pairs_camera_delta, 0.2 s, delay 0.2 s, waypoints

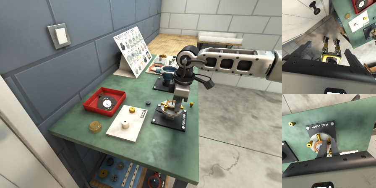R 148 53 537, 0 81 59, -27 57 -78, 14. L -267 -94 134, 0 81 59, 91 -25 34, 110. Base. Head -25 36. Camera 460, 0 -81 -59

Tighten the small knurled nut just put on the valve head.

R: position x=+0 y=+0 z=+0 rotation rx=+0.0 ry=-30.4 rz=-22.1 grip=+10 | L: position x=-1 y=+0 z=-1 | base forward=+0 left=+0 turn_left=+0.0 | head pan=+0.4 tilt=-0.4
